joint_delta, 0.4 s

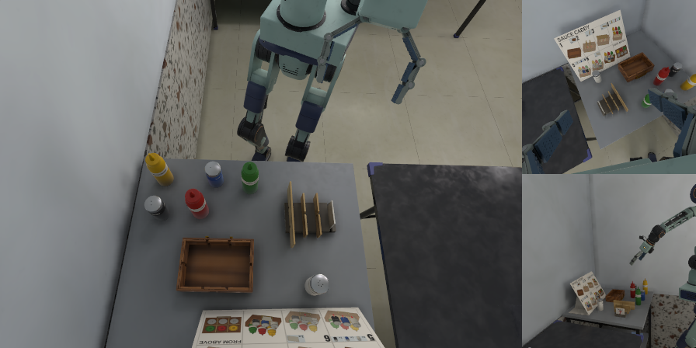R joints -55 -12 -4 129 -45 41 -112, 396 237 434, 64 6 -77, 17 -98 6, 138. Torso joints 408. Base. Camera 820 219 872, -39 -16 -91, -43 90 3

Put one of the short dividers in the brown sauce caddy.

R499496502502500502502500 B561526500
